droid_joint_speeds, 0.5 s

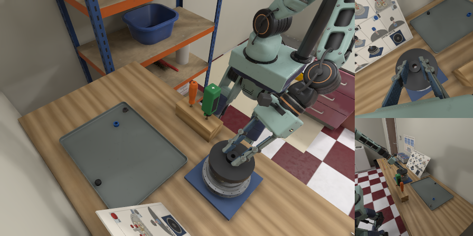R joints -74 29 -40 113 -38 27 -88, 533 231 171, 61 -22 -76, -33 -95 0, 33. Torso joints 376. Base. Camera 874 339 697, -46 -45 -77, -72 69 2

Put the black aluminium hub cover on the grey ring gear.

[-0.01, 0.05, -0.01, 0.02, -0.02, -0.06, 0.06, 1.00, 0.000, 0.000, 0.000, 0.000]
